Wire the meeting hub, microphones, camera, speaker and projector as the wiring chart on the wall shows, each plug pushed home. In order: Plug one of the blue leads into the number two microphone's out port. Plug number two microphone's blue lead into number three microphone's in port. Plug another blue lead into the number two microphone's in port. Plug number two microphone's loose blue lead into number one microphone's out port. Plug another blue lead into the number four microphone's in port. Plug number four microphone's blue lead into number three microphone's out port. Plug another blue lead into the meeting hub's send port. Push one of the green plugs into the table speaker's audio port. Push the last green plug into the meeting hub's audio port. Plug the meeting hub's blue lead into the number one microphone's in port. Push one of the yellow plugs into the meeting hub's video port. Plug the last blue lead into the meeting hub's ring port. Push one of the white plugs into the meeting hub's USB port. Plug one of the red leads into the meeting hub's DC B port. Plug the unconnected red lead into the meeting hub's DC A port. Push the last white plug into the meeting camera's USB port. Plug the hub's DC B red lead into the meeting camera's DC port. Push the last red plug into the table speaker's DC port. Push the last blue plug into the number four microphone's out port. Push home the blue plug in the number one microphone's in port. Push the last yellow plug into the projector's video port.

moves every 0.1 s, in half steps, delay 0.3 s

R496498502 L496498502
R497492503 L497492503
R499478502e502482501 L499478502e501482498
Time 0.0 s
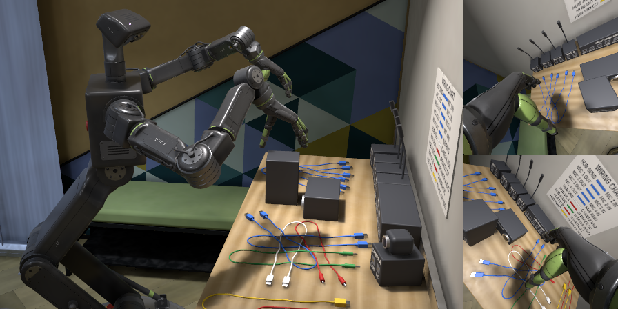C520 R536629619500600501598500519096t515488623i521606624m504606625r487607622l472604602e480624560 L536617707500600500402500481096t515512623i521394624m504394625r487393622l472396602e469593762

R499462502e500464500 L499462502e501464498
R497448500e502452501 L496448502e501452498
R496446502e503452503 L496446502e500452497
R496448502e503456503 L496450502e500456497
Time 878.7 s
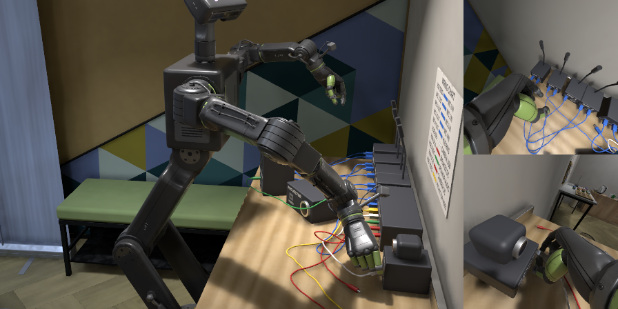C520 R593689541539590481489484402005t519532607i518559609m507546562r490544555l478542550e528603543 L598628729518583448425477437013t515473624i515433625m507457574r490460566l479461560e510595785

hold
R489498501
R478498504
R475500513501498498500
R479504521501496498500
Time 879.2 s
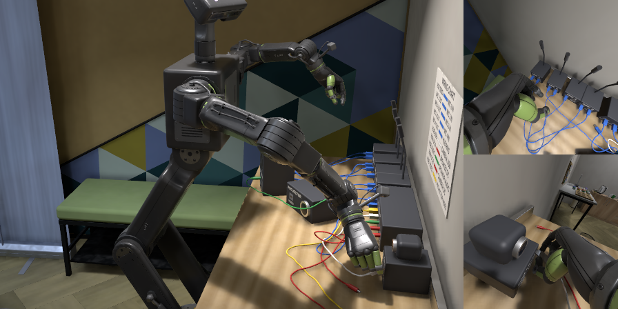C520 R593689541539590481489484402005t519532607i518559609m507546562r490544555l478542550e528603543 L598628729518583448425477438013t515473624i515433625m507457574r490460566l479461560e510595785

R484508531500496500500
R490512539500496500500
R495512543500494500500
R495510543500494500500
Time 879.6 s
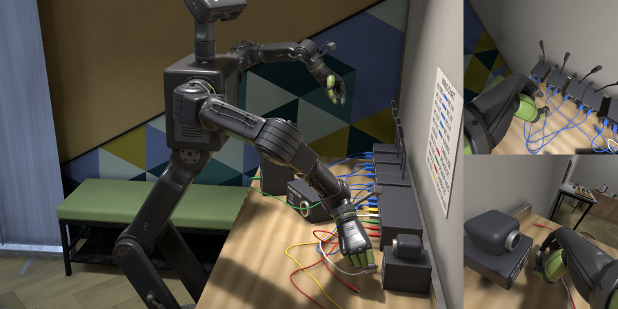C520 R589689544539590482490485402005t519532607i518559609m507546562r490544555l478542550e527602542 L598628729518583448425477438013t515473624i515433625m507457574r490460566l479461560e510595785

R495506536500496500500
R495506527500496500500
R495504515
hold
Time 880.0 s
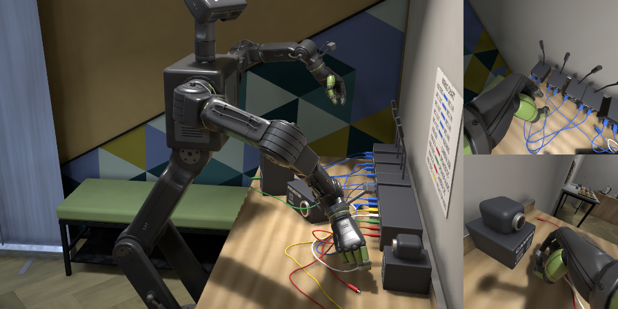C520 R588692553540590483494484401005t519532607i518559609m507546562r490544555l478542550e530605545 L598628729518583448425477437013t515473624i515433625m507457574r490460566l479461560e510595785

hold
hold
hold
hold
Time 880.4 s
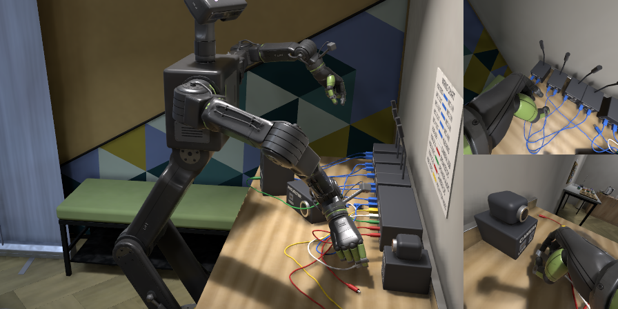C520 R588693557540590484496484401005t519532607i518559609m507546562r490544555l478542550e531606547 L598628729518583448425477437013t515473624i515433625m507457574r490460566l479461560e510595785

R499500507504508498500t500512492i503487492
R500504516510516498500t499510494i502489494
R500510524514524496500t499509495i502490495
R501512527515528495500t500507496i501491495
R500514524514524496500t501506496i502492495
R500514516510516498500t501506497
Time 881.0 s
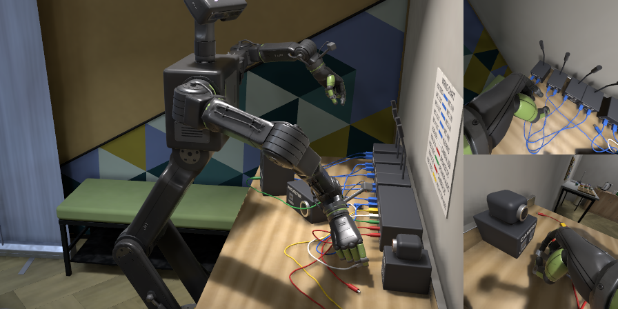C520 R588694559540590485490488401005t518532607i519559609m507546562r490544555l478542550e532607548 L598628729518583448425477437013t515473624i515433625m507457574r490460566l479461560e510595785

R499516507504508498500t501505497i501492496
R499514502
R497514500501500498500i500493496
R498514499
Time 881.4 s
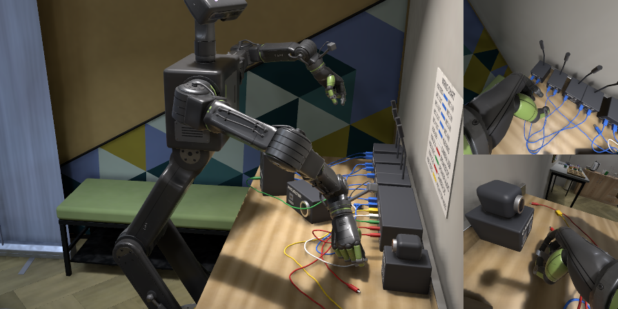C520 R588697564540591486473497404005t517532607i519560609m507546562r490544555l478542550e534611551 L598628729518583448425477437013t515473624i515433625m507457574r490460566l479461560e510595785

R498514499m500499501l500499501
R497512497t500504498i501493497r500499501
hold
hold
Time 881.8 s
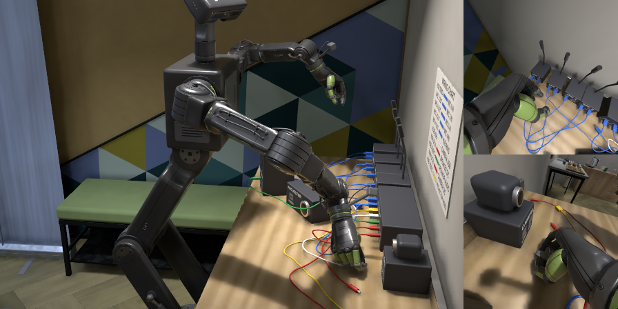C520 R588700564540591487472498404005t518532607i518560609m507546562r490544555l478542550e534613552 L598628729518583448425477438013t515473624i515433625m507457574r490460566l479461560e510595785

Rt500506497i502492496
Ri502491496
Rt500508496i502490495
Ri501489495
Rt500509495i501489494
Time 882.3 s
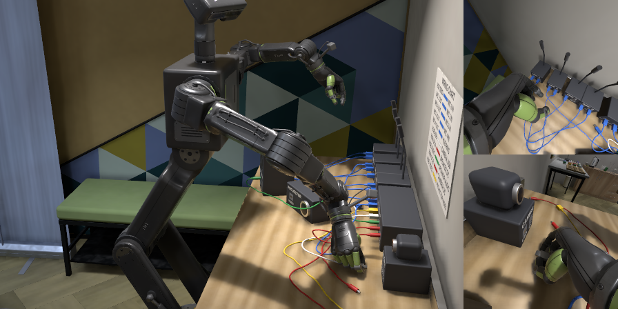C520 R589701564541590487472498404005t518532607i518560608m507545563r490543556l478541551e534614553 L598628729518583448425477438013t515473624i515433625m507457574r490460566l479461560e510595785

Ri502489494
hold
hold
R497502497t500507497i502491496
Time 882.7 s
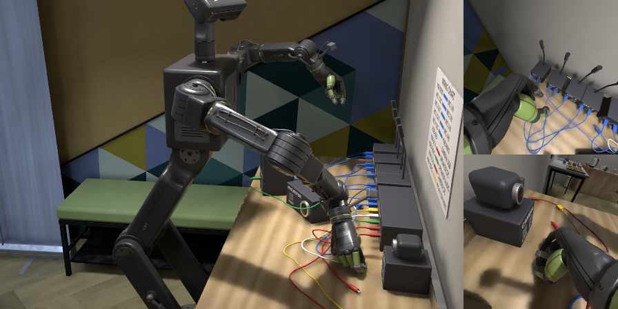C520 R589701564541590487472499404005t518532606i518560608m507545563r490543556l478541551e534614553 L598628729518583448425477437013t515473624i515433625m507457574r490460566l479461560e510595785

R498500499t500502499i501497499
Rt500499500i500501500
R497500497t500496501i499503500
R493500499i499503500
R487500502t500497500
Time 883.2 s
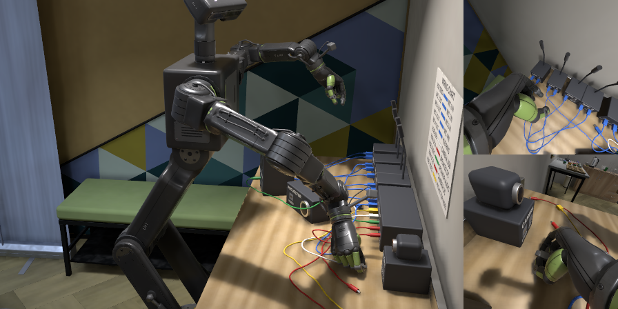C520 R588701564540591487472499404005t519532607i519560608m507545563r490543556l478541551e534614553 L598628729518583448425477438013t515473624i515433625m507457574r490460566l479461560e510595785

R485500503
R485500503i500501500
R489500501t499499500
Ri500501500
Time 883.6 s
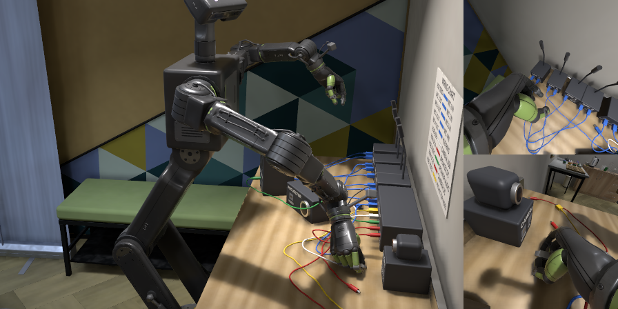C520 R588701564541590487472499404009t519529607i518563608m507545563r490543556l478541551e534614552 L598628729518583448425477438013t515473624i515433625m507457574r490460566l479461560e510595785

hold
hold
hold
R498502499500494500500t498504500i500495500m500499511r500497510l501498509
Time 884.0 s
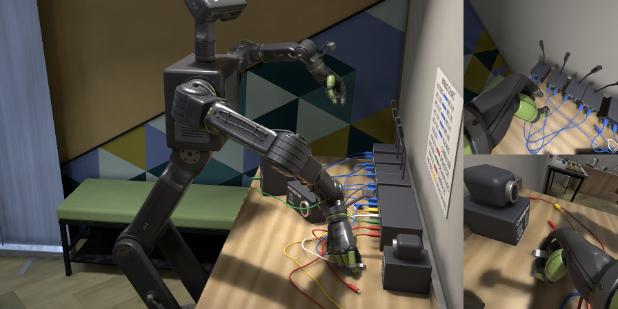C520 R586701565540591487472498404011t519528606i518563608m507545563r490543556l478541551e533614552 L598628729518583448425477437013t515473624i515433625m507457574r490460566l479461560e510595785

R496502499500490500500
R496504499500488500500t499504500i501495500
R496504499500490500500t499501499i500498498l500500502
Rt500508497i502492496m500500499r500501498l500500498
Rt500514494i503486492m500500497r500500497
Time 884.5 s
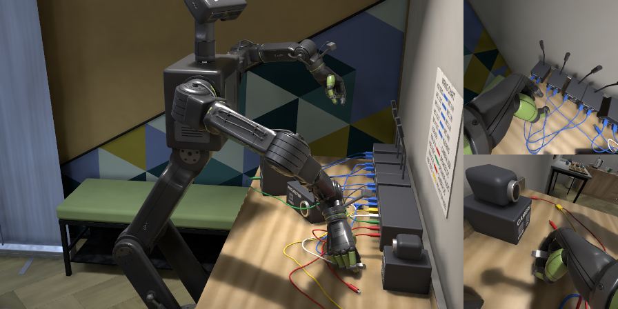C520 R586701565541590489477498403006t518530606i518560608m507543572r490540565l479539559e533613551 L598628729518583448425477438013t515473624i515433625m507457574r490460566l479461560e510595785

Rt500516493i503485491m500500497r500500497l501500497
Rt500517492i502483490m500500497r500500497l501501497
Rm500500497r500500497
Rm500500497r500500497l500500498
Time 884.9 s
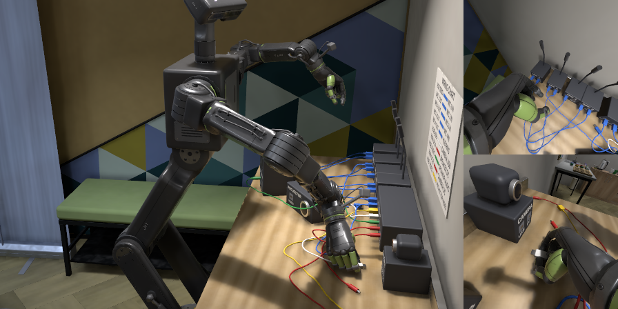C520 R586702565541590490480499402004t519532606i521559608m507544571r490540564l478539558e532613550 L598628729518583448425477438013t515473624i515433625m507457574r490460566l479461560e510595785

Rm500500497r500500497l500500498
hold
Rm500500497r500501497l500501498
hold
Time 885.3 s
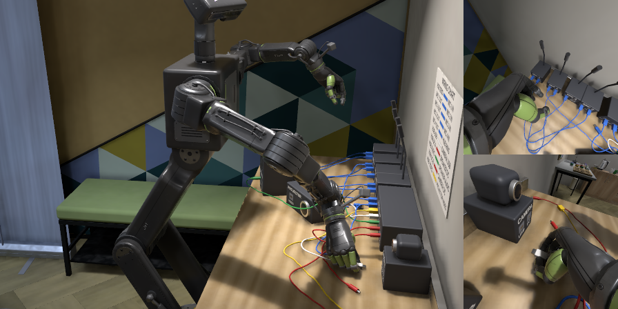C520 R586701565542590490480499402004t519532607i518560608m507544567r490540560l479540554e532613550 L598628729518583448425477438013t515473624i515433625m507457574r490460566l479461560e510595785

R497502497t501520489i504481488m500501497l500501498
R498488499t502525484i506476483r500501499
R500474497t502526483i506475482
R505462491t502525483i506476482m500501499r499501499e501472493
R507464482498500499500t501522487i505479486m500501498r499501499l500501499
R512474474497500500500t500517490i504483489r500501498l500501498
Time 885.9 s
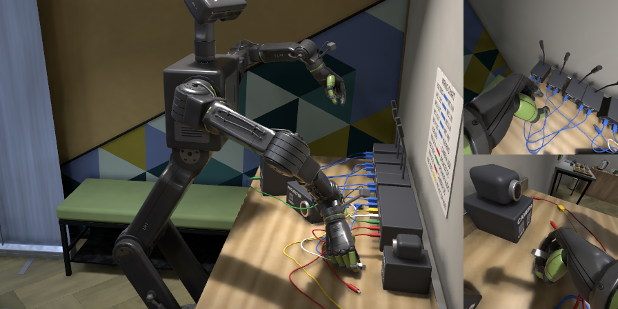C520 R585701565541591490480498402005t519532607i518559608m507544563r490541557l478541552e532613550 L598628729518583448425477438013t515473624i515433625m507457574r490460566l479461560e510595785

R513486469496500502500t500513492i503486492
R515490468r500502499
R514492472497500500500m500500501r499501500l500500501
R507496482
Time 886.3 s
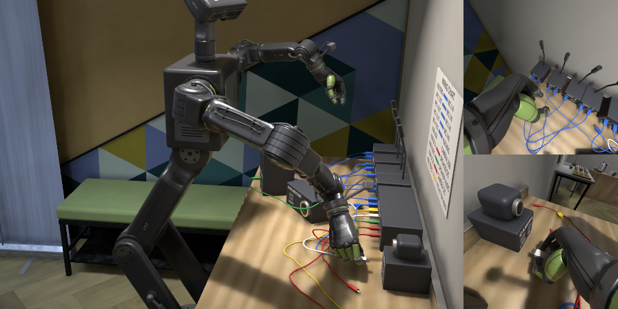C520 R587694562541590489480497402005t519532607i518559609m507546562r490542556l478542551e532608548 L598628729518583448425477438013t515473624i515433625m507457574r490460566l479461560e510594785

hold
hold
R497498500
hold
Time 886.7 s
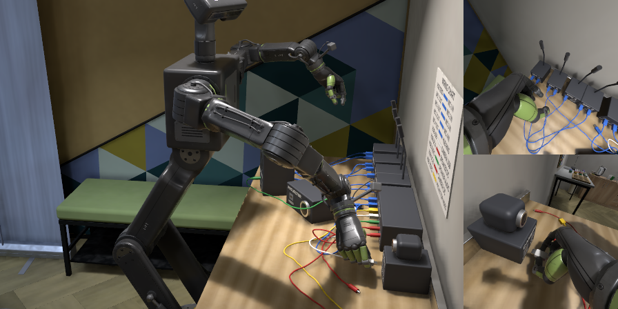C520 R590693557541590487480495402005t519532607i518559609m507546562r490543555l478542550e531607547 L598628729518583448425477438013t515473624i515433625m507457574r490460566l479461560e510594785

hold
R503498500
R508496499
R508496499
R508496499
hold
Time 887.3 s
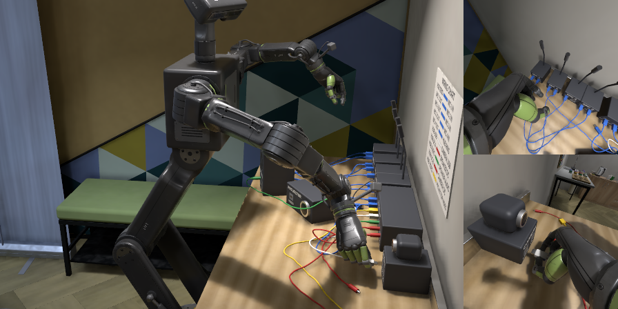C520 R591693557541590487480495402005t519532607i518559609m507546562r489543555l478542551e531607548 L598628729518583448425477437013t515473624i515433625m507457574r490460566l479461560e510594785

hold
hold
hold
hold
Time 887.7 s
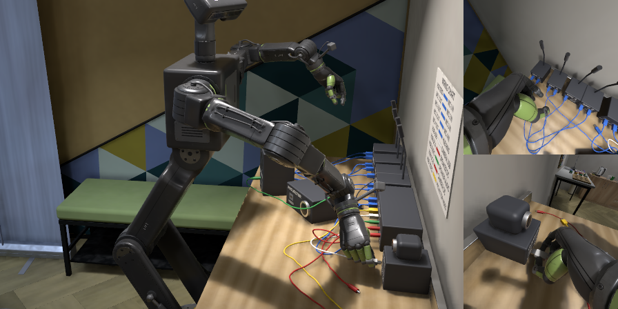C520 R593693557541590487480495402005t519532607i518559609m507546562r489543555l478542551e532607548 L598628729518583448425477437013t515473624i515433625m507457574r490460566l479461560e510594785

R501498496t500515492i503485491
R504498495t500515491i503484490
R505498497
R504498498
R503498500496500502500
R503496500493500502500
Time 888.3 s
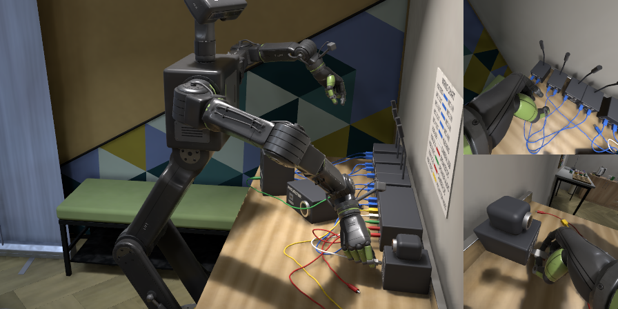C520 R593693556541590487480495402005t519532607i519559609m507546562r489543555l478542551e532607548 L598628729518583448425477438013t515473624i515433625m507457574r490460566l479461560e510594785

R504496498492500501500t502518490i502481488
R504498498492500501500t503521487i503479485
R503500497497500500500t504524485i504476482
R503500497504500498500t505526482i506474479
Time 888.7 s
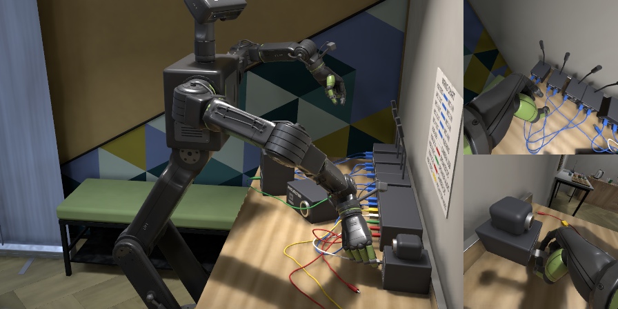C520 R594693556540591485480492402005t518533607i520560609m507546562r489543555l478542551e533607550 L598628729518583448425477438013t515473624i515433625m507457574r490460566l479461560e510594785

R504498498511500496500t505529479i507472476
R504498498514500496500t505530478i507471475
R504498498507500498500
R504496498500500500500
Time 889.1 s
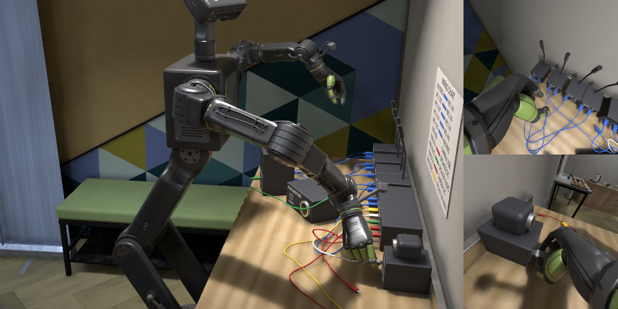C520 R594693556540590483480491402005t517533607i518560609m507546562r489543555l478542551e534607551 L598628729518583448425477438013t515473624i515433625m507457574r490460566l479461560e510594785

R504496498497500500500
hold
hold
hold
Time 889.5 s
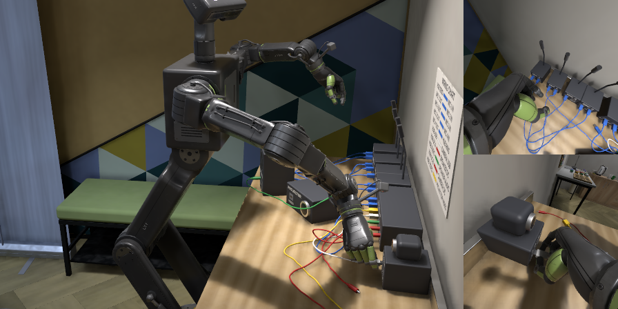C520 R595693556540591487480495402004t517534607i518561609m507546562r489543555l478542551e533607549 L598628729518583448425477438013t515473624i515433625m507457574r490460566l479461560e510594785

hold
R503496500500502500500
R503496503500506500500
R503496503500506500500
R505496504501506498500
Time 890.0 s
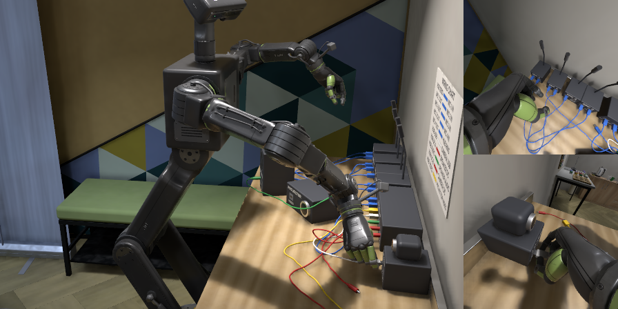C520 R595693556540591487480495402004t517534607i518561609m507546562r489543555l478542551e533607549 L598628729518583448425477438013t515473624i515433625m507457574r490460566l479461560e510594785

hold
hold
hold
R504496501500504500500t506528479i508469474
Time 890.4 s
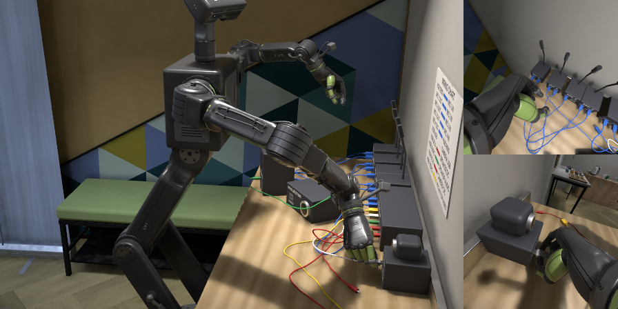C520 R595693557540591485475495403004t517534606i518561609m507546562r489543555l478542551e534608551 L598628729518583448425477438013t515473624i515433625m507457574r490460566l479461560e510594785

R506494502500508500500
R506494502498510499500
R504492501500508497500
R504492501
hold
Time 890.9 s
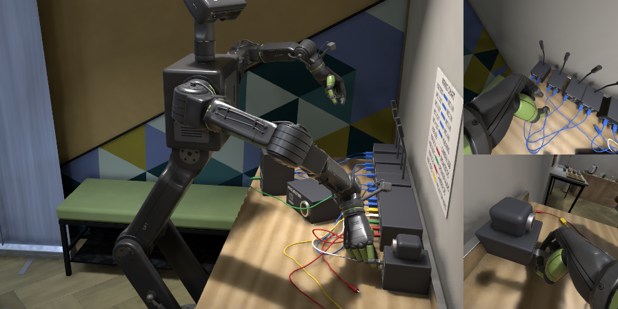C520 R595693557539591484472495404004t517534607i518561609m507546562r489543555l478542551e535608552 L598628729518583448425477437013t515473624i515433625m507457574r490460566l479461560e510594785

hold
R505494497499500504500
R507492498496500510500
R507492498497500513500
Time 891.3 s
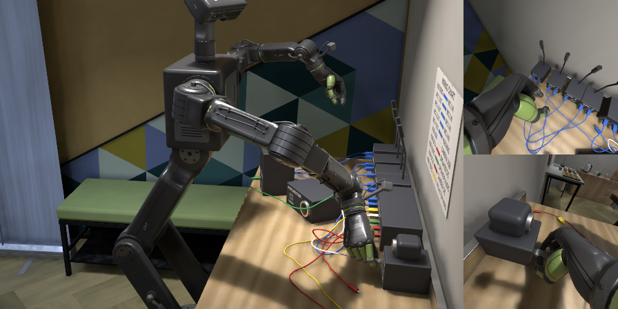C520 R595692557539591483469495405004t518534607i518561609m507546562r489543555l478542551e535608552 L598628729518583448425477438013t515473624i515433625m507457574r490460566l479461560e510594785

R507492498498500511500
R505492497498500506500
hold
hold
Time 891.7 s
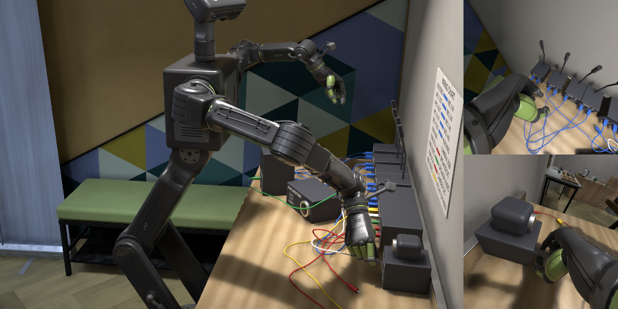C520 R595692557532593481469492405004t518534607i518561609m507546562r489543555l478542551e536608554 L598628729518583448425477437013t515473624i515433625m507457574r490460566l479461560e510594785

R503496497498498496500
R503498497498496493500
R503498497498494493500
R503498497498496493500
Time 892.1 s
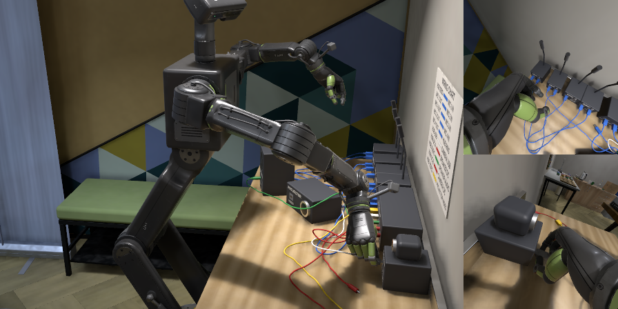C520 R595692557529594480469490405004t518534607i518561609m507546562r489543555l478542551e537608555 L598628729518583448425477438013t515473624i515433625m507457574r490460566l479461560e510594785

R503498497
R503498497500498497500
hold
hold
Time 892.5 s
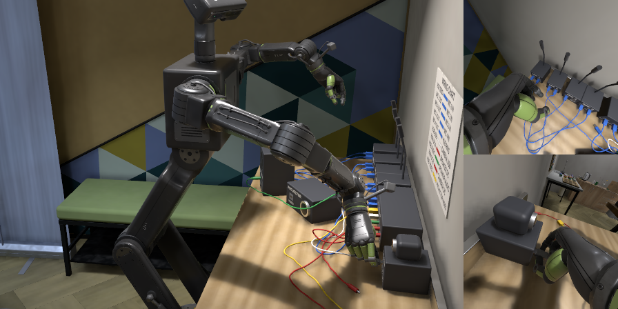C520 R595692557534592480472490405004t519534607i518561609m507546562r489543555l478542551e536608554 L598628729518583448425477438013t515473624i515433625m507457574r490460566l479461560e510594785

hold
R502496494
R502496494500498500500
R504496493
R504496493498498499500
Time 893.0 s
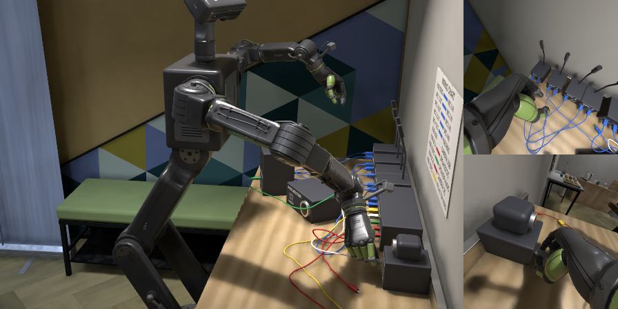C520 R595693557535592480472490404004t519534607i518561609m507546562r489543555l478542551e536609554 L598628729518583448425477437013t515473624i515433625m507457574r490460566l479461560e510594785

hold
hold
R502496494500496500500
R502496494502490501500
